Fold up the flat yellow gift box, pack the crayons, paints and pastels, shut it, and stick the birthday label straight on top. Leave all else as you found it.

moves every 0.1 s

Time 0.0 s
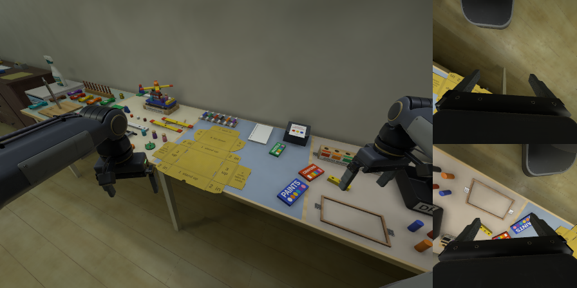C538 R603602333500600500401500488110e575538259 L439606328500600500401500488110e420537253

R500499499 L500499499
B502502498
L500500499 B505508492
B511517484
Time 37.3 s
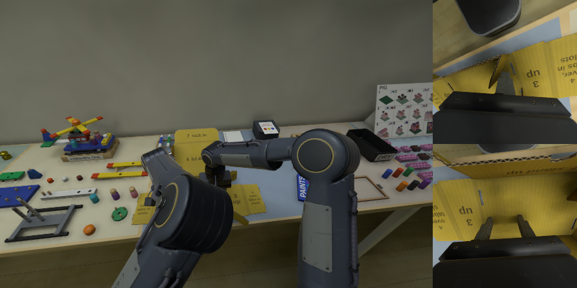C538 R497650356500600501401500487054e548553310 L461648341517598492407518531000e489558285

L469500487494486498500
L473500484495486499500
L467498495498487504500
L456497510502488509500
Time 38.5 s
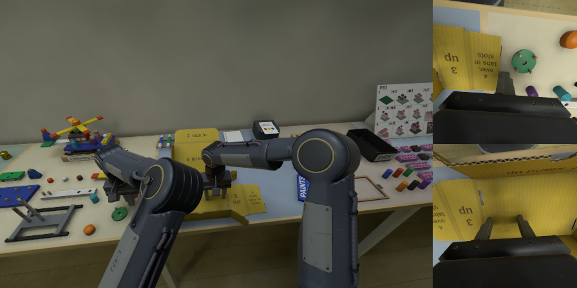C538 R497650356500600501401500487054e548553310 L418648347497600499401497487000e478565301

hold
hold
hold
L501500499
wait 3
L500507500500501500500
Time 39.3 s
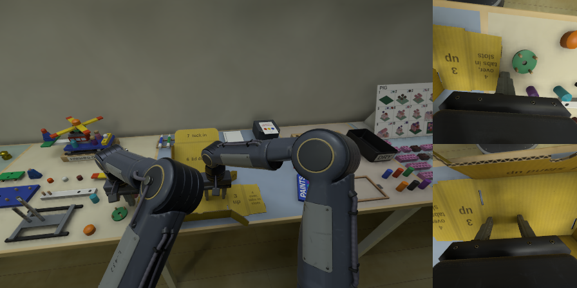C538 R497650356500600501401500487054e548553310 L418648347497600500401497488000e478565301

L500513500
L503510500500501500500
L507503500
L509502500
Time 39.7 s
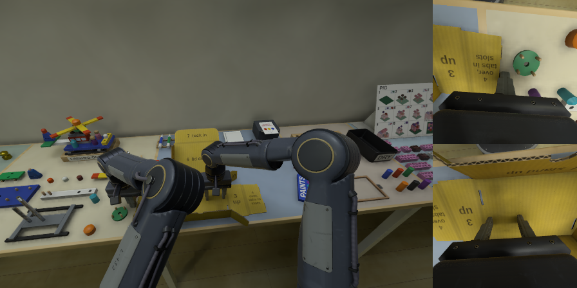C538 R497650356500600501401500487054e548554311 L419651347497600500401497489000e479566302

L509501500
L506497500
L506493500
L507487501
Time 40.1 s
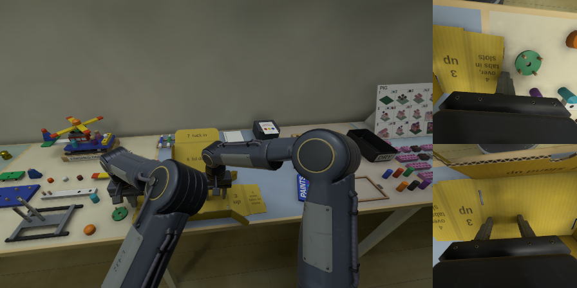C538 R497650356500600501401500487054e549553310 L420650347496600499401496489000e480566301

L509484501
L511483501
L512482501
L515482501
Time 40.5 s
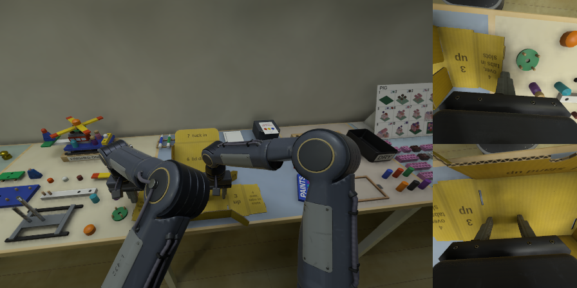C538 R497650356500600501401500487054e549553311 L422643348496600499401496489000e481564298

L518483502
L520485502
L521488502501500498540
L516496501501500496540
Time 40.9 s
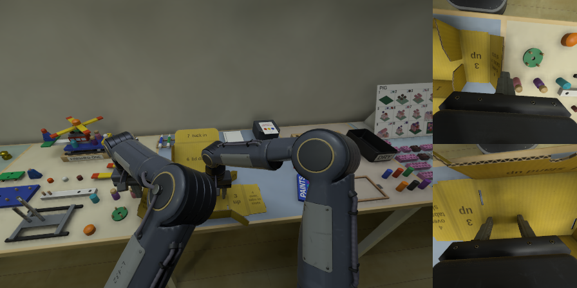C538 R497650356500600501401500487054e548554311 L429637348497600500401497489000e485562294

L510503500501500494540
L504506496501500492540
L502505492501500491528
L501504488501500490500
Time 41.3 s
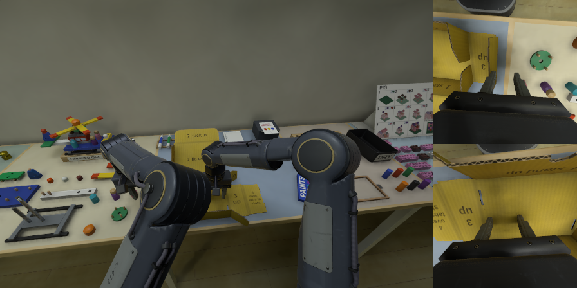C538 R497650356500600501401500487054e548553310 L431638347507600501401507489046e481559294

L501507487501500491500
L501518489500500493500
L501525492500500494500
L504513496501500493500
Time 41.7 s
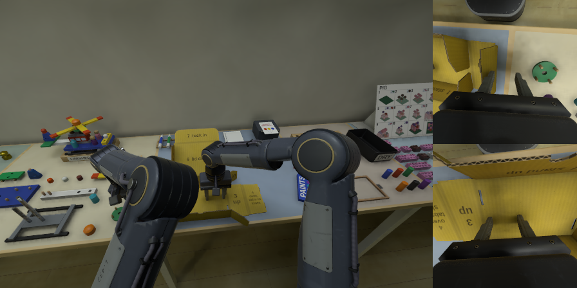C538 R497650356500600501401500487054e548553311 L431643343517598502402517489045e476558295

L509494499501500492500
L516482501504501492500
L521478502507501493500
L527478503511500496500
